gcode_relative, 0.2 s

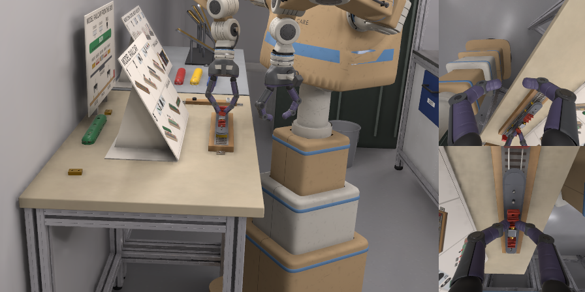R 283 -87 66, 12 21 -97, -86 51 0, 8, tips 0 -12 146, 0 13 147. L 268 180 107, 0 0 -100, 100 1 0, 33, tips 0 25 130, 0 -24 131. Base. Camera 1108 1350 548, -47 -82 -34, -87 48 4

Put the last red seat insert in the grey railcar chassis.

T1 G91 G1 X-0.2 Y-0.3 Z-4.4 A0.0 B0.0 C0.0 S0.0
